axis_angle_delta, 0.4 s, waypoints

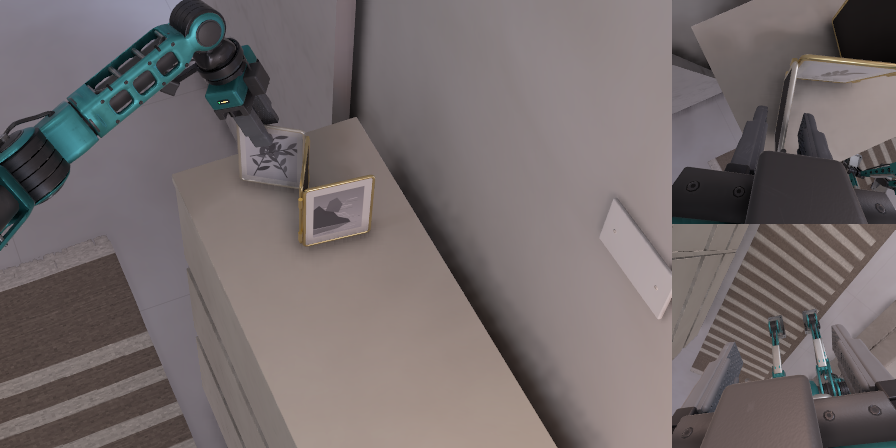R 484 1 271, 0 0 -100, 0 -100 0, 94. L 248 801 130, 41 9 -91, 20 -98 -1, 34. Camera 712 -211 1373, -19 57 -80, 93 36 3

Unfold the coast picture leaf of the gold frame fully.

left position: 2.1 -1.1 6.3; rotation: -0.09 -0.01 1.00 4.8
